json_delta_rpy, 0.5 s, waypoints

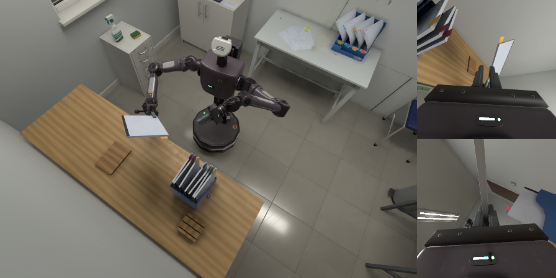R 613 -199 1107, 47 70 53, 62 16 -77, 9. L 565 104 1227, 77 -58 -25, -7 -47 88, 13. Base. Camera 1116 398 2256, -41 -18 -89, -46 89 3

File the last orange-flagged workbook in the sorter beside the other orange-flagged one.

{"right": {"position": {"x": -55.2, "y": 88.1, "z": 5.9}, "rotation": {"roll": 13.5, "pitch": 20.2, "yaw": 29.7}, "grip": 0.00}, "left": {"position": {"x": -0.3, "y": 0.0, "z": -0.2}, "rotation": {"roll": 0.1, "pitch": 0.0, "yaw": -0.1}}, "base": {"forward": 0.6, "left": 0.0, "turn_left": 0.0}}
